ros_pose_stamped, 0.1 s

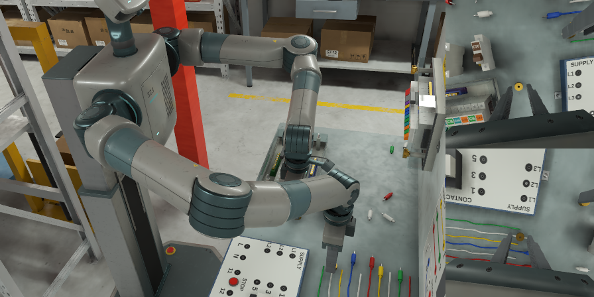R 645 -244 35, -1 0 -100, 9 100 0, 40. L 535 -77 42, 0 1 -100, -10 -100 -1, 39. Base. Camera 624 -989 977, -25 76 -61, 97 24 -9
right_pose: {position: {x: 0.6446, y: -0.2444, z: 0.0354}, orientation: {x: -0.044, y: -0.999, z: -0.002, w: 0.004}}
right_gripper: {position: 0.0403}
left_pose: {position: {x: 0.5346, y: -0.0773, z: 0.0417}, orientation: {x: -0.999, y: 0.048, z: 0.002, w: 0.003}}
left_gripper: {position: 0.0387}
base: {forward: 0.0000, left: 0.0000, turn_left: 0.000}

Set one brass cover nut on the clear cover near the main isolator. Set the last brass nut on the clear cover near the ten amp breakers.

right_pose: {position: {x: 0.6440, y: -0.2441, z: 0.0353}, orientation: {x: -0.044, y: -0.999, z: -0.001, w: 0.003}}
left_pose: {position: {x: 0.5344, y: -0.0775, z: 0.0362}, orientation: {x: -0.999, y: 0.048, z: 0.001, w: 0.002}}
base: {forward: 0.0000, left: 0.0001, turn_left: 0.000}
